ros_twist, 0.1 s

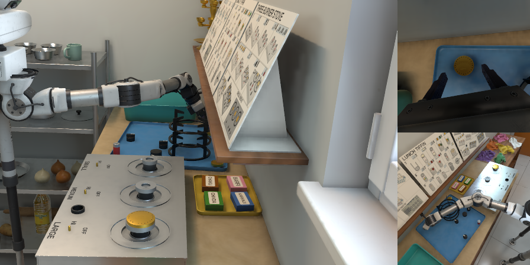R 910 392 63, 52 10 -85, 17 -98 -1, 81. Base. Camera 767 -1458 667, 5 94 -33, 100 -4 5

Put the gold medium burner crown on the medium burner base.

twist: {linear: {x: 0.077, y: 0.010, z: -0.102}, angular: {x: 0.00, y: 0.00, z: 0.00}}
gripper: {position: 0.072}
cmd_vel: {linear: {x: 0.000, y: 0.000}, angular: {z: 0.00}}
